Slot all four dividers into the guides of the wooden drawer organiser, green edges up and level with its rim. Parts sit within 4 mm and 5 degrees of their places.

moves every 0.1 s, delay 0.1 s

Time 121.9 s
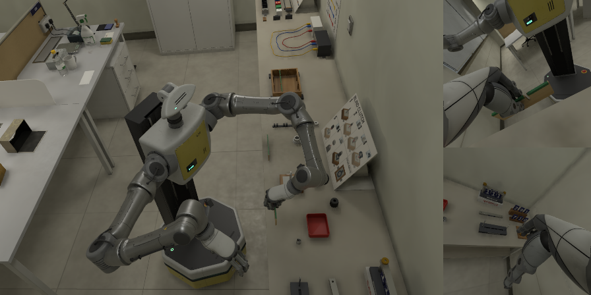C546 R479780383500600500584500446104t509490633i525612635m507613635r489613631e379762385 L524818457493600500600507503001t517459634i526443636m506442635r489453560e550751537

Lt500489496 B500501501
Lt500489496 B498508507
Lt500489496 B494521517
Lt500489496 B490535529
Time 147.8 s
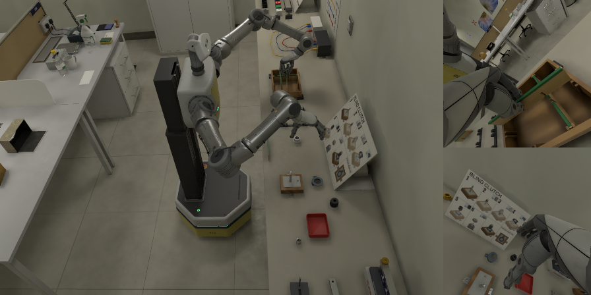C546 R565779521500600500600500493104t509490633i525612635m506613635r489613631e476762474 L570838718495598479600504494001t517460634i525444635m507442635r488453560e525758749

Lt497489496
Lt497489496
Lt497489496
L502499500499498500500t497489497
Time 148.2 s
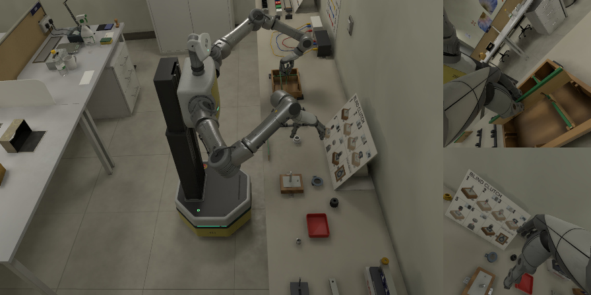C546 R565779521500600500600500494104t509490633i525612635m506613635r489613631e476762474 L570838718495598479600504494001t517460634i525444635m507442635r488453560e525758750

L504498500499496500500t497489497
L506498501499495500500t497489497
L507499500499495501500t497489496
L506500500498495501500t497489496
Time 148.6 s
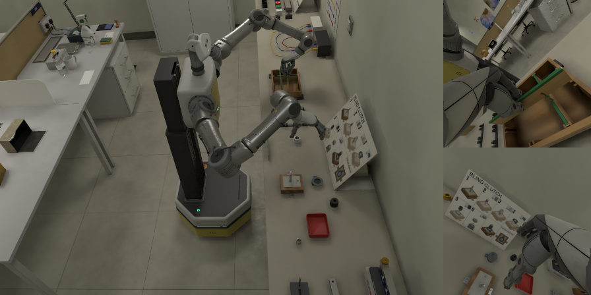C546 R565779521500600500600500494104t509490633i525612635m506613635r489613631e476762474 L572838718495597478600504498001t517460635i525444635m507442635r488453560e526759749

L504501500499496500500t497489496
L502501501t497489497
L501501500500499500500t497489497m499504498
Lt497489496
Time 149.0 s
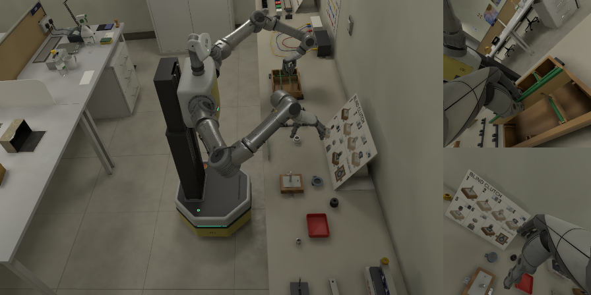C546 R566779522500600500600500494104t509490633i525612635m506613635r489613631e476762474 L574838718496597476600505504001t517460634i525444635m507442635r488453560e527761748

Lt497489496i499506498
Lt497489496m500504498
Lt497489497
Lt497489496
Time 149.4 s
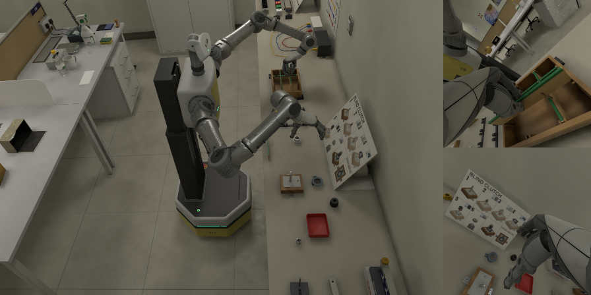C546 R565779521500600500600500493104t509490633i525612635m506613635r489613631e476762474 L575839718496597476600506504001t517460634i526444635m507442635r488453560e527761748

L498499500500500499500t497489496
L498500500501501499500t497489496
L498501500t497489496
L499503500t497489496
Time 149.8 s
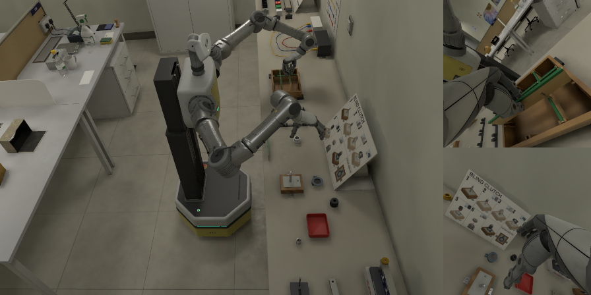C546 R565779521500600500600500493104t509490633i525612635m506613635r489613631e476762474 L574839718496597477600505504001t517460634i526444635m507442635r488453560e527761748

L499504500t497489496
L499506500t497489496
L499506500t497489497i498507497
L499507500t497489497
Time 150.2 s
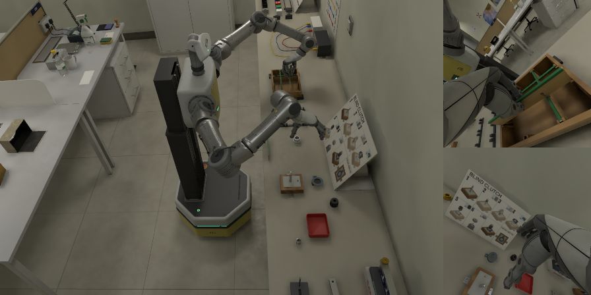C546 R565779521500600500600500493104t509490633i525612635m506613635r489613631e476762474 L574841718496597477600505503001t517460634i526444635m507442635r488453560e527762748

L499506500t497489496
L499505500t497489496
L499502500t497489496
Lt497489496
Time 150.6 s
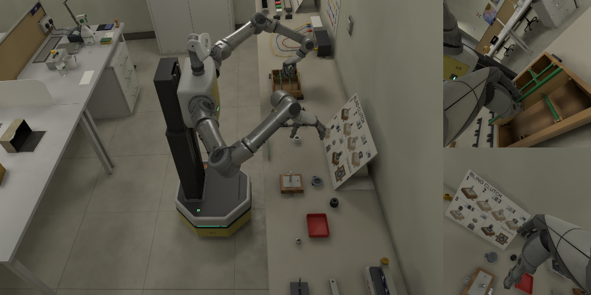C546 R565779521500600500600500494104t509490633i525612635m506613635r489613631e476762474 L574844718496597477600505504001t517460634i526444635m507442635r488453560e528763748

Lt497489496
Lt497489497
Lt497489497
L499502500499500500500t498488497
L499505499499500501500t498488496
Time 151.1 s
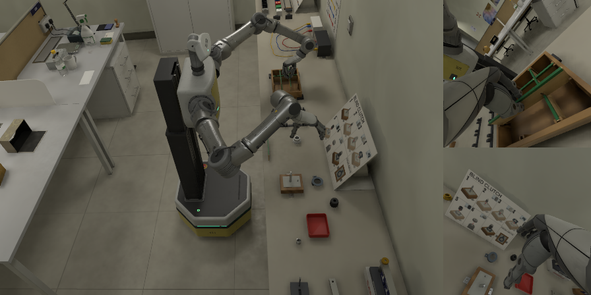C546 R565779521500600500600500493104t509490633i525612635m506613635r489613631e476762474 L574844718496597477600505504001t517460634i526445635m507442635r488453560e528763748

L499506499t498488496
L499507500t498489496
L498508501t498489496
L498509501t498489496
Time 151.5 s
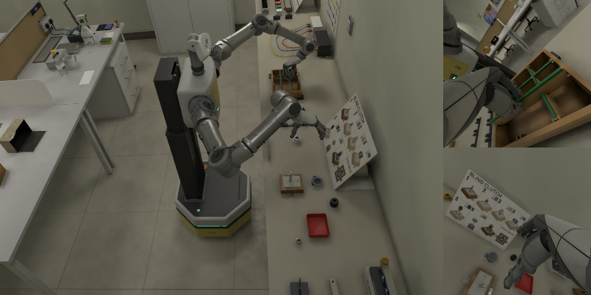C546 R566780521500600500600500493104t509490633i525612635m506613635r489613631e476762474 L574847718495597476600506503001t517460634i526444635m507442635r488453560e529765747

L499510501t498489496
L499510500t498489496
L499509500t498489496
L499507500t498489497
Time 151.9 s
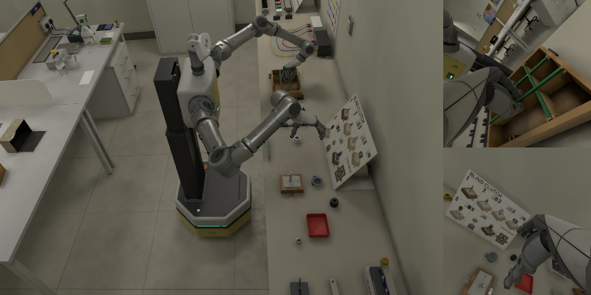C546 R565779521500600500600500493104t509490633i525612635m506613635r489613631e476762474 L574851718495597476600506504001t517460634i526444635m507442635r488453560e529768747

Lt498489497
Lt498489497
Lt498488496
Lt498488496
R499499499 L499500500t498491497i498505498m500502499
R497499494 Lt499497499i499502499m500501499
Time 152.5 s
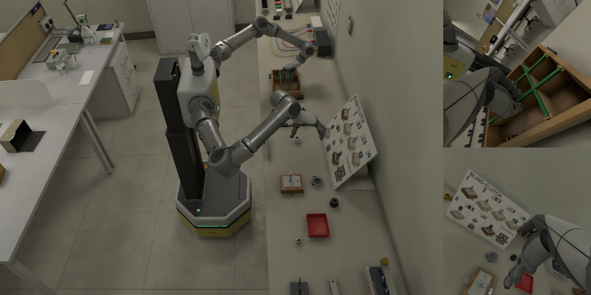C546 R565780521500600500600500494104t509490633i525612635m506613635r489613631e476762474 L574853718495597476600506504001t517460634i526445635m507442635r488453560e530769747

R496499487 L499499500t500501500i500499500m500499500
R494499479 L499491500
R493499476 L498480499
R494499478 L497467495501500500500
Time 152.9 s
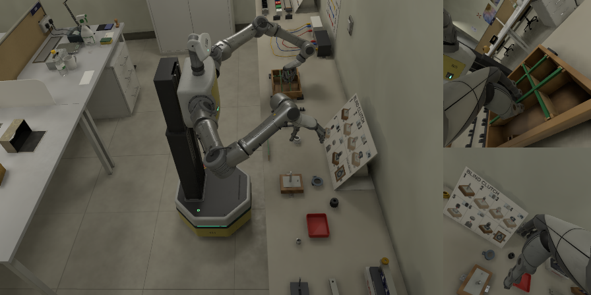C546 R564779517500600500600500494104t509490633i525612635m506613635r489613631e472761473 L574852718495597476600506503004t516462635i526443635m507441635r488453560e529768747

R495499484 L496459491502500500500t500502500i500498500m500498500
R497500492 L494454481503501501500t499506500i500491500m500493500r500502504e500474495
L491454471503501501500t499509500i500487500m500490500r501503507
L488460460503501501500t498510500i500486501m500488501r501503507
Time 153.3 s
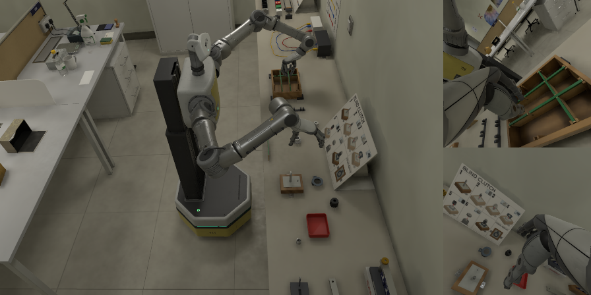C546 R563779510500600500600500494104t509490633i525612635m506613635r489613631e466759472 L572834713495598480600506503012t516465634i526438635m507436635r489454563e527759748

L485470453503501501500i500490501m500491501r500501506
L483482447503501501500i500495500r500500504
L482491444503501501500t500501500m500498500r500500503e515493481
L481497442502501501500e518494477
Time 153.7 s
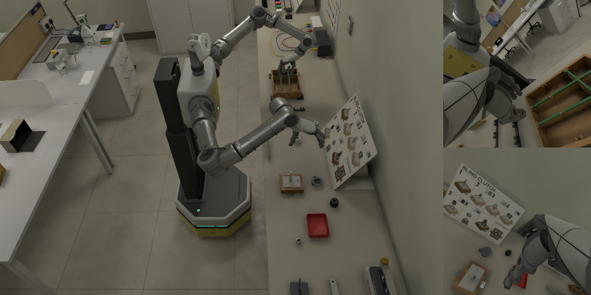C546 R563780510500600500600500493104t509490633i525612635m506613635r489613631e466759472 L566823693495599485600506502032t515474634i526426636m507426636r489456570e528751744

L481499442502501501500
L481500442502501501500
L482500443502502501500
L482500442502502501500
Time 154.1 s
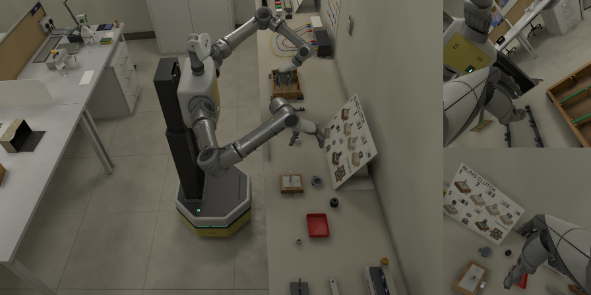C546 R563780510500600500600500493104t509490633i525612635m506613635r489613631e466759472 L558823670494599490600506500032t515474634i526426635m507425635r489457571e535749734

L482500442502501501500e522499461
L481500442502501501500e520498459
L481500443502501500500e519500456
L481500443502501500500e518502453
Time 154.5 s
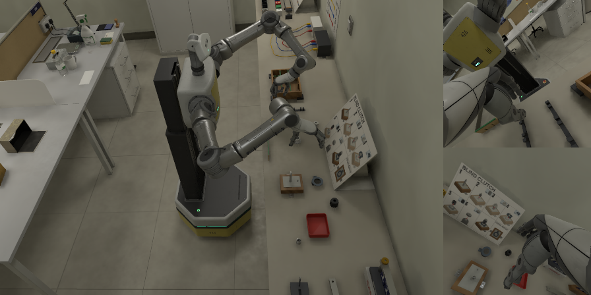C546 R563780509500600500600500493104t509490633i525612635m506613635r489613631e466759472 L551823646492600495600507498032t515474634i526426635m507425635r489457571e544748718

L481500443502501500500e516502450
L481500442502501500500
L481500442502501500500
L482501442501501500500
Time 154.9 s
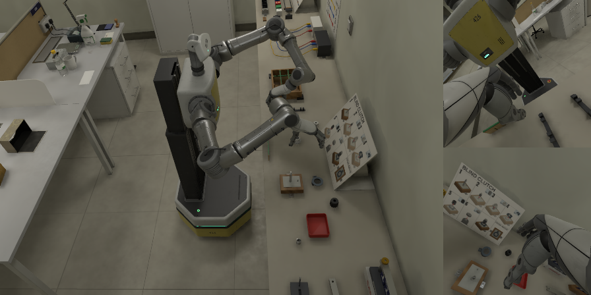C546 R563780509500600500600500493104t509490633i525612635m506613635r489613631e466759472 L543823622492600500600508497032t515474634i526426635m507425635r489457571e550748698

L482504443
L482511444499501500500
L482519447499501500500
L483529452e499522449
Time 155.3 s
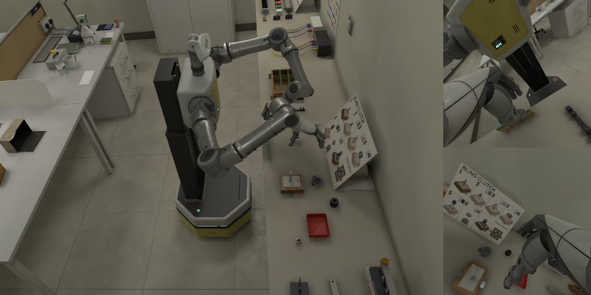C546 R563780509500600500600500493104t509490633i525612635m506613635r489613631e466759472 L535826599492600501600508495032t515474634i526426635m507425635r489457571e552751676

L485536457
L488536465
L491532473
L493524481
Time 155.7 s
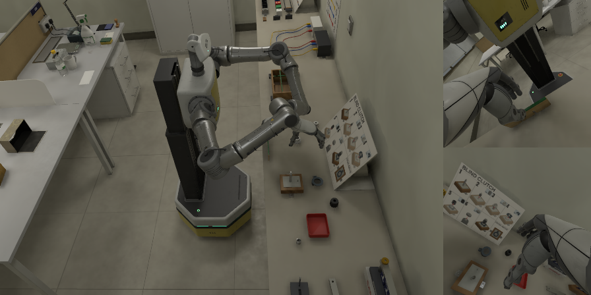C546 R563780509500600500600500493104t509490633i525612635m506613635r489613631e466759472 L530838584492600502600509495032t515474634i526426635m507425635r489457571e550761657

L495517487499501499500
L497508494
hold
hold
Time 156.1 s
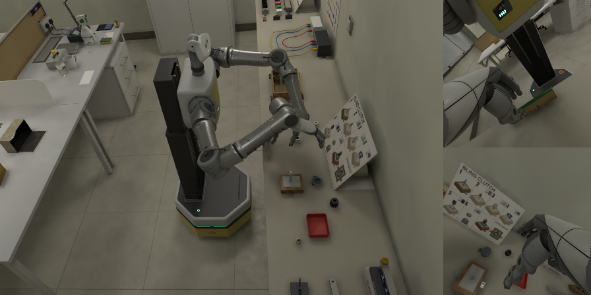C546 R563780509500600500600500494104t509490633i525612635m506613635r489613631e466759472 L528845578492600502599508494032t515474634i526426635m507425635r489457571e549767650

L499499501
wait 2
R498498501
R498498502
hold
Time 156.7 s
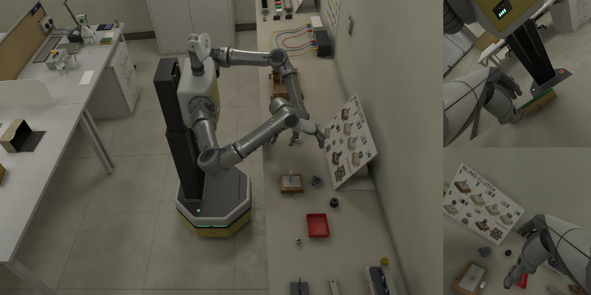C546 R563780509500600500600500493104t509490633i525612635m506613635r489613631e466759472 L528846578492600501600508494032t515474634i526426635m507425635r489457571e549767650

hold
hold
L500505501t500497500i500501500m500501500
L500512502t501492499i500503500m500503499r500500499
L499516502t501496500m500503500r500500501
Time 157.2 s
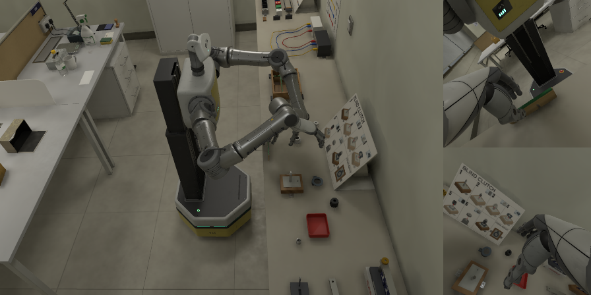C546 R562779510500600500600500493104t509490633i525612635m506613635r489613631e466759472 L528846578492600501600508494031t515473634i526426635m507426635r489457571e549767650

L499517501t501495500i500505500m500505500r500500501
L499515501i500505500m500504500
L498512501t501496500i500505500m500505500
L499506501t500498500i500501500m500501500r500500499
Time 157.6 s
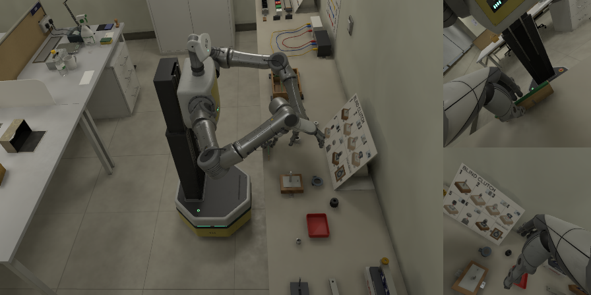C546 R563779510500600500600500494104t509490633i525612635m506613635r489613631e466759472 L528853578492600501600508494019t516467634i526431635m507431635r489457572e549772649

Lt500494498i499503499m500503499r500500498
Lt500501500i500501500m499500500r500500499
Lt500497499i500502499m500502499
Lt500502501i500500501m500500501r500500501
Lt500498501i500503501m500504501
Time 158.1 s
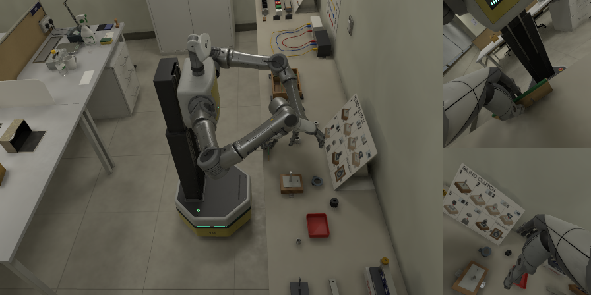C546 R563779510500600500600500493104t509490633i525612635m506613635r489613631e466759472 L528855578492600501600508494013t516463634i525435635m506434635r489456571e549773649

Lt500498501i500503501
Lt501496501i500506500m500505500
Lt501495500i500507500m500506500
Lt501494500i500507500m500506500
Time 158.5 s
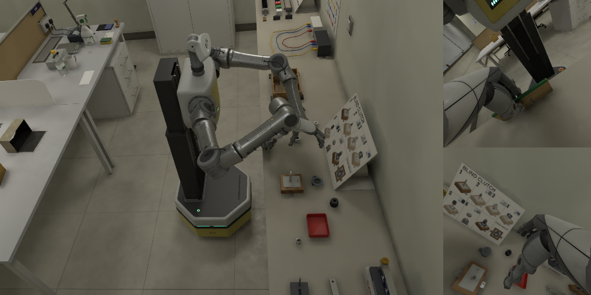C546 R563779510500600500600500493104t509490633i525612635m506613635r489613631e466759472 L528855578492600501600508494006t517461635i525438636m507438636r489456571e549773649

Lt500498499i500503499m500503499
Lt501493498i499504498r500500499
Lt501488496i499505497m500503497r500500497
Lt502484495i499503498m500504498
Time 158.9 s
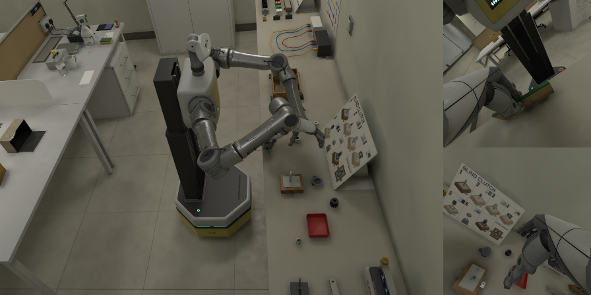C546 R563779510500600500600500493104t509490633i525612635m506613635r489613631e466759472 L528855578492600501600508494002t517461635i525444636m507441636r489456571e549773649

Lt502484495i499502498m500504498r500500497
Lt502486495i499502498r500500497
Lt502486495i499503498r500500497
hold
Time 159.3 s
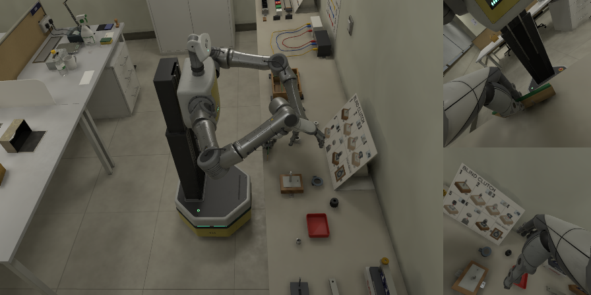C546 R563779510500600500600500494104t509490633i525612635m506613635r489613631e466759472 L528855578492600501600508494001t517460635i525444636m507442635r489456568e549773649

Lt502486495i500503498m499504498r500499497
hold
L499499502
Lt502486495i499502498r500499497
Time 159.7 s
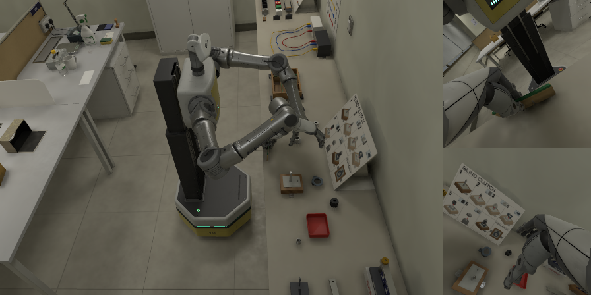C546 R563779510500600500600500494104t509490633i525612635m506613635r489613631e466759472 L528855578492600501600508494001t517460635i526445636m507442635r489455563e549773649

hold
hold
L499490501t502486496i499502498r500499499
L499480501
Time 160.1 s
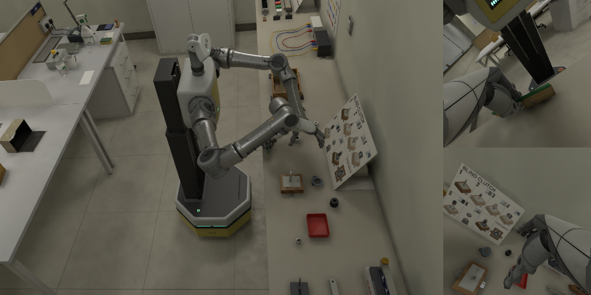C546 R563779510500600500600500493104t509490633i525612635m506613635r489613631e466759472 L528855578492600501600508494001t517460635i525444636m507442635r489455561e549773649

L499468502
L499459504
L501450508500502501500t501486495i500503498
L502447515500504501500t501486495i500502498
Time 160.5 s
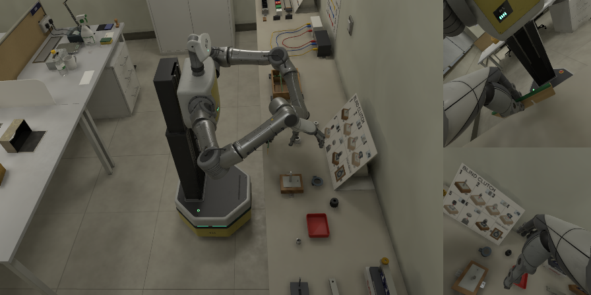C546 R563779510500600500600500494104t509490633i525612635m506613635r489613631e466759472 L529841579493600501600507494001t517460635i525444636m507442635r489454560e549765652

L506451526500508500500t501486495i500502498
L509458537500511500500t501486495i499502498
L512469546501514500500t501486495i499502498
L514479552501516500500t501486495i499502498e500481529
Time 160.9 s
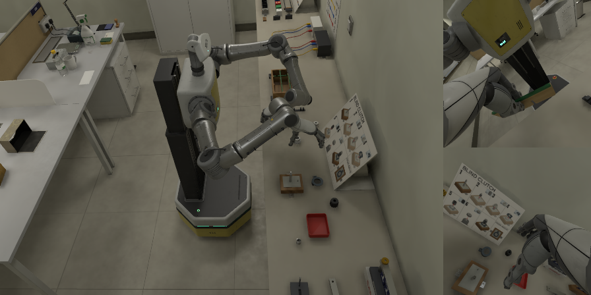C546 R562779510500600500600500494104t509490633i525612635m506613635r489613631e466759472 L531823588493600501598507484001t517460635i525444636m507442635r489454560e550752661

L514489556501517501500t501486496i500502498e500486530
L514495558501518501500t501486496i500502498m500503499
L515499558501518500500t501486496i500502498
L515500557501518500500t501486495i499502498
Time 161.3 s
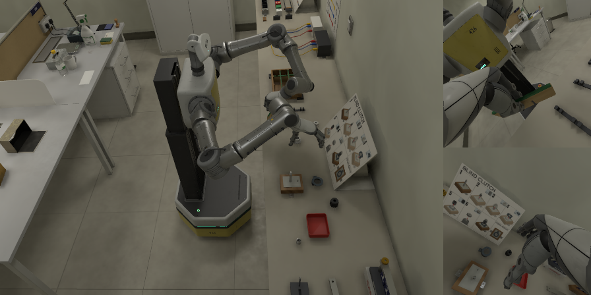C546 R563779510500600500600500494104t509490633i525612635m506613635r489613631e466759472 L539818613493600502591507459001t517460635i525444636m507441635r489454560e550745675

L514500557502518500500t501486495i499502498
L515500558502518500500t501486495i499502498
L515500558501518500500t501486495i500502498
L515501558501518500500t501486495i500502498e492491533
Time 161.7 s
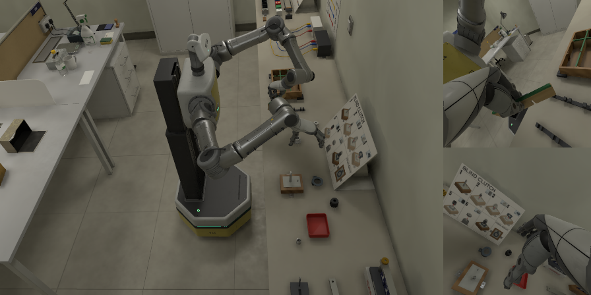C546 R563779510500600500600500494104t509490633i525612635m506613635r489613631e466759472 L546818636495600504578507437001t517460635i525444636m507441635r489454560e549743690

L514501558501518500500t501486495i500502498e487480528
L514500558502518500500t501486495i499502498e485479527
L514499558501518500500t501486495i499502498e483478526
L515499558501518499500t501486495i499502498e482482529
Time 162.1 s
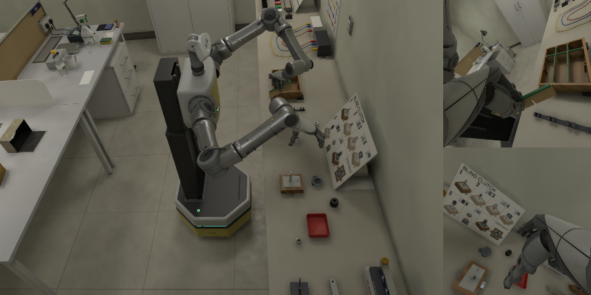C546 R562780510500600500600500494104t509490633i525612635m506613635r489613631e466759472 L552818659496600505559507420001t517460635i525444636m507441635r489454560e544737704

L515500559501518499500t501486496i500502498e482489532
L515502558501517500500t501486496i500502498e482496534
L515508558501517500500t501486495i500502498
L514515555501517500500t501486495i499502498
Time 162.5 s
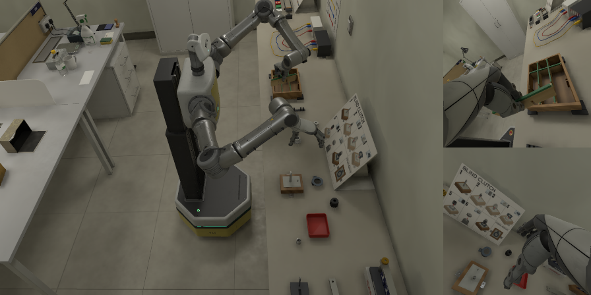C546 R563779510500600500600500494104t509490633i525612635m506613635r489613631e466759472 L560818682497600505538506408001t517460635i526445636m507441635r489454560e536731719

L512525552501516499500t501486495i499502498
L511532547501514499500t501486495i499502498
L509534538501512499500t501486495i499502498
L507530530501509500500t501486495i500502498
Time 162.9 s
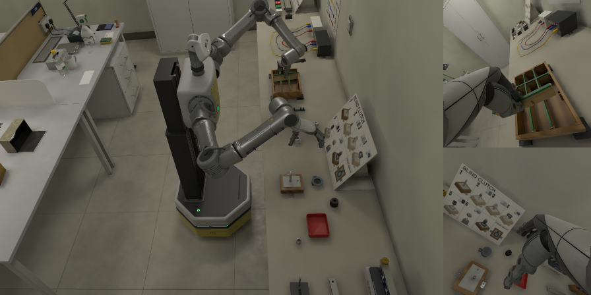C546 R562779510500600500600500494104t509490633i525612635m506613635r489613631e466759472 L566829702499600506518506402001t517460635i525444636m507441635r489454560e531735732

L504523522501507499500t501486496i500502498
L502515515501505499500t501486496i500502498
L500508508t501486495i499502498
Lt501486495i499502498
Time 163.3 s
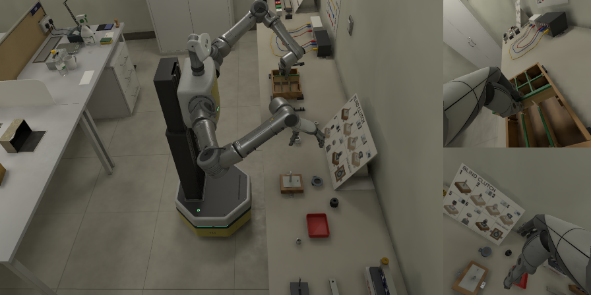C546 R563779510500600500600500494104t509490633i525612635m506613635r489613631e466759472 L568838710499600507508507401001t517460635i526445636m507441635r489454560e530740737

Lt501486495i499502498
Lt501486495i500502498
Lt501486495i500502498
L499502501498499500500t501486495i499502498
L499505501496499500500t501486495i499502498
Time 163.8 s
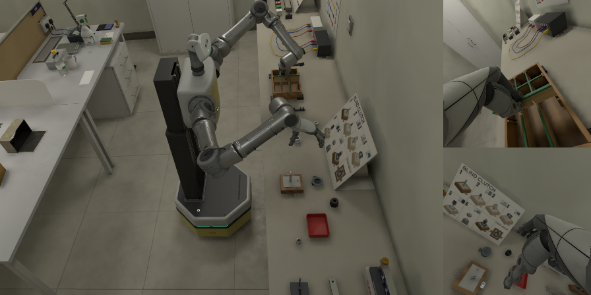C546 R563779510500600500600500493104t509490633i525612635m506613635r489613631e466759472 L568838710500600507508507401001t517460635i526445636m507441635r489454560e530740737

L499506502t501486496i499502498
L499506501498500499500t501486496i500502498
L499506500t501486495i500502498
L499506500t501486495i500502498
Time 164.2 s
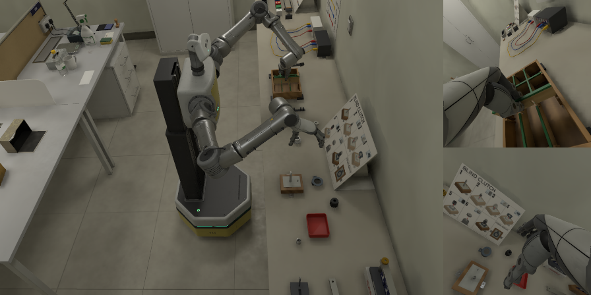C546 R563779510500600500600500494104t509490633i525612635m506613635r489613631e466759472 L568840710499600504509504401001t517460635i525444636m507441635r489454560e529742738

L499506501t501486495i499502498
L499507501t501486495i499502498
L499507501t501486495i499502498
L499505501t501486495i500502498
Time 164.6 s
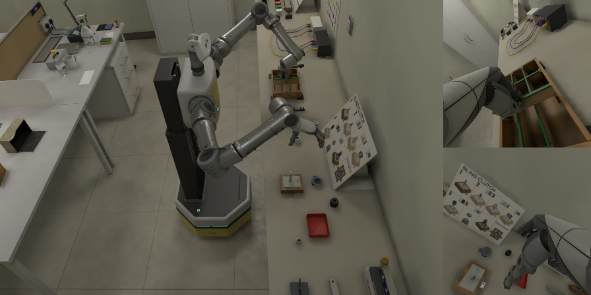C546 R563779510500600500600500493104t509490633i525612635m506613635r489613631e466759472 L568843710500600503509503400001t517460635i525444636m507441635r489454560e530743738

Lt501486496i500502498
Lt501486496i499502498
L499500500t501486495i499502498
Lt501486495i499502498
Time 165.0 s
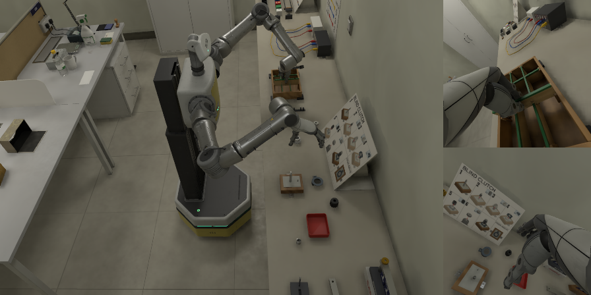C546 R563779510500600500600500494104t509490633i525612635m506613635r489613631e466759472 L568845710500600503509503400001t517460635i526445636m507441635r489454560e531744738

Lt501486495i500502498
Lt501486495i500502498
L498500501t501486495i500502498
L498503501500500501500t501486495i499502498
L498505501t501486495i499502498
